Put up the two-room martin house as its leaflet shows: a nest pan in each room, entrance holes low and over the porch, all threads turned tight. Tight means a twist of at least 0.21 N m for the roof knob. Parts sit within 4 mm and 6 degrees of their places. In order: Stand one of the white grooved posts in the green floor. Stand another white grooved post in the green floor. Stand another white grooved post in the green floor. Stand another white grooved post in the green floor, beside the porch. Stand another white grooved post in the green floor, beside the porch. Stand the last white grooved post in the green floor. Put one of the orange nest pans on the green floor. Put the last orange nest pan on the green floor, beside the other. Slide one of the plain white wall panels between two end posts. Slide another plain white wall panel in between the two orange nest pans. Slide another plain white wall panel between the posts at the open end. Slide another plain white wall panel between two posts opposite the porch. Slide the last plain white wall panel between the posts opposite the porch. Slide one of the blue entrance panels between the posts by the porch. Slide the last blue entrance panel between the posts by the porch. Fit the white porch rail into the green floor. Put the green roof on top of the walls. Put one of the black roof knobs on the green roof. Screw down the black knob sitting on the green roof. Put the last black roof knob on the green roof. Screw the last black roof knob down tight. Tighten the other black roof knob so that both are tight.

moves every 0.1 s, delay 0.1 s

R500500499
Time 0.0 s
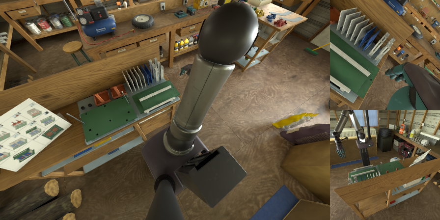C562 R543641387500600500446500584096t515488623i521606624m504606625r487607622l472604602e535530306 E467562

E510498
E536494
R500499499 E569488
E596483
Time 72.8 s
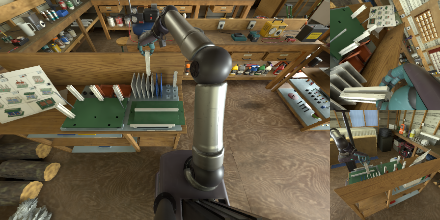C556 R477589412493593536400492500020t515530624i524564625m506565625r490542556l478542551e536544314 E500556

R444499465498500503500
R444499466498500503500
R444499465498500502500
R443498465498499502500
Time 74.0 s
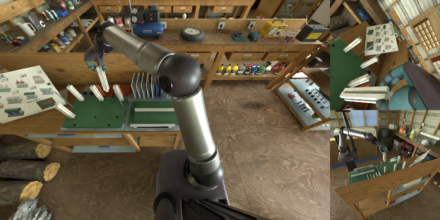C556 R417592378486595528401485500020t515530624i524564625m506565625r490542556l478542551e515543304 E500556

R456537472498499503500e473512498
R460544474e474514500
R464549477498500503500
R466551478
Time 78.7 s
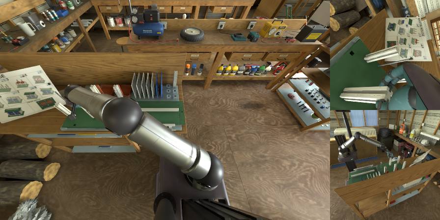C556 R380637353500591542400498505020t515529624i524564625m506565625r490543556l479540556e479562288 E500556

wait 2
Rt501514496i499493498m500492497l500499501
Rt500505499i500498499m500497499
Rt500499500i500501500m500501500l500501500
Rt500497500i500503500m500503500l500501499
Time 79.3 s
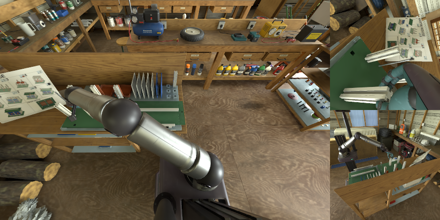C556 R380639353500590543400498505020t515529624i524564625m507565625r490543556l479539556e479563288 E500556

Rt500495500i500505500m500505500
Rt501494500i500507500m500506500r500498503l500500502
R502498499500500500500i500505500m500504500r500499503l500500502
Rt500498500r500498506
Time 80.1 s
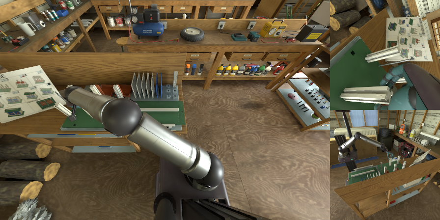C556 R380638353500591542400498505035t515522624i524572625m507572625r490541562l479540559e479563288 E500556

R504455500r500500502
R517458508499500500500r500500502e514484500
R534467517
R550481526498500499500
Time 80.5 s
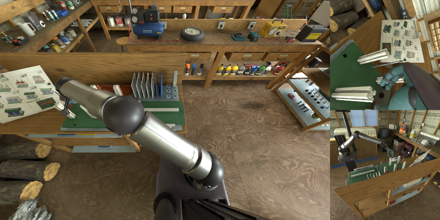C556 R381625353500591542400498505035t515522624i524572625m507572625r490541565l479540559e483558287 E500556

R557491530498499500500
R561497532498499500500
R562499533498499500500
R562499532
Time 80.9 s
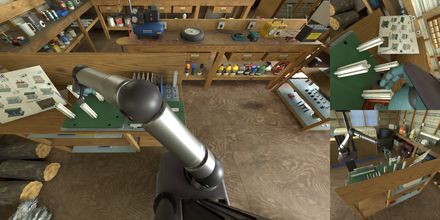C556 R396620362500591541400498504035t515522624i524572625m507572625r490541566l479540559e495549292 E500556

R562499532498500499500
R562499532497499499500e534490516
R562499532
R562499533498499500500
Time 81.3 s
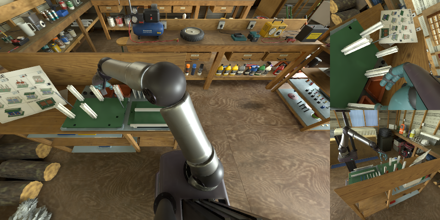C556 R417620373500592539400499504035t515522624i524572625m507572625r490541566l479540559e508543298 E500556

R562498533498500500500
R562499533498500500500
R562499532498500500500
R562499532498499500500
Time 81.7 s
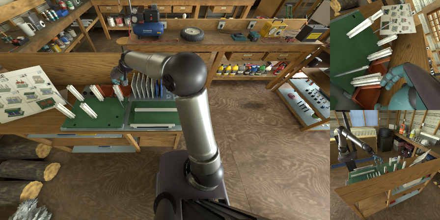C556 R441620386500593536400499503035t515522624i524572625m507572625r490541566l479540559e519541304 E500556

R562499532498499500500
R562499533498499500500
R562499533498500500500e520506517
R562499533498500500500
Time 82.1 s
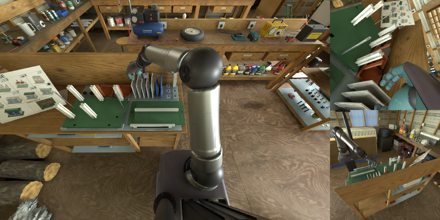C556 R460620396500594534400499502035t515522624i524572625m507572625r490541566l479540559e529542309 E500556

R562499532498500499500
R562499532498499499500
R563499532498499499500
R563499533498499500500
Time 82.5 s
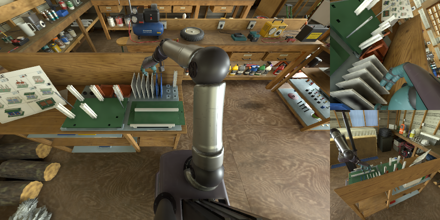C556 R484620409500595532400499502035t515522624i524572625m507572625r490541566l479540559e536545315 E500556

R562499533498500500500
R562499533498500500500
R562500532498500500500
R562501532498499500500
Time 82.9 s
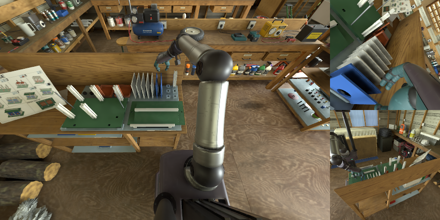C556 R502620419500596530400500501035t515522624i524572625m507572625r490541566l479540559e544551323 E500556

R558506530
R543520522498500500500
R526534512e507527519
R510538504499500499500
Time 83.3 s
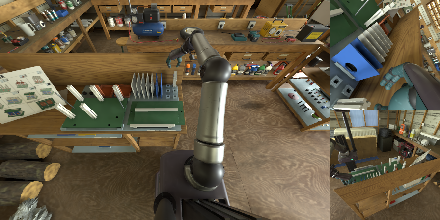C556 R525623431499596527400499500035t515522624i524572625m507572625r490541566l479540559e552563333 E500556

R503535501
R500528499
R501523499
R501514498
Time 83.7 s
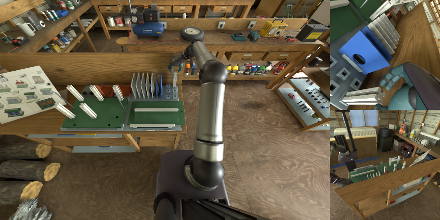C556 R527635433500597526400500500035t515522624i524572625m507572625r490541566l479540559e552568336 E500556

hold
hold
R500499499
hold
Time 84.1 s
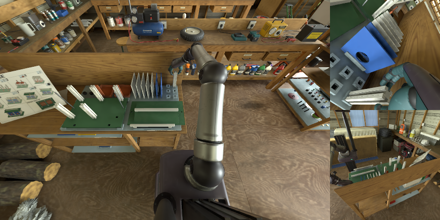C556 R527639432500597526400500500035t515522624i524572625m507572625r490541566l479540559e552569336 E500556

Rt500505500i500496500m500495500
hold
Rt500505500i500496500m500495500
Rt500504500i500496500m500495500
Rt500504500i500496500m500495500
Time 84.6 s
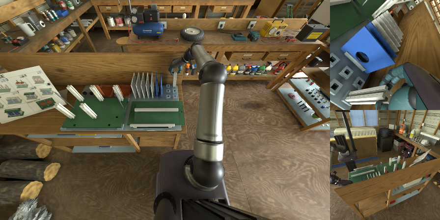C556 R527639433500597526400500500025t515527624i524568625m507567625r490541566l479540559e552569337 E500556

Rt500499500i500496500m499500500
Ri500496500m500501500
Rt501509498i500498500m500496499
Rt501517495i499496498m500492497r500500497l500500498
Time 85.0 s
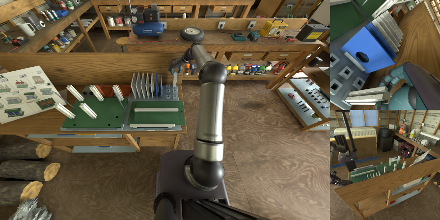C556 R527639433500597526400500500024t515526625i524564625m506566625r490541566l479540559e552569337 E500556

Rt502523493i498493497m499490496
R501498499t502520494i498491497m499490496r500500497l501500497
R501489498t501519494r500500497
R500477498l501501498
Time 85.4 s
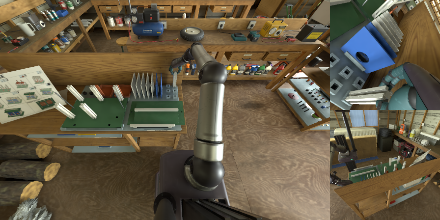C556 R527639433500597526400500500020t515530624i523564625m506565625r490541563l479540557e552569337 E500556

R499465494r500500497l500500498
R495461487
R488466471499500502500r500501497l500500498
R481475455498500503500
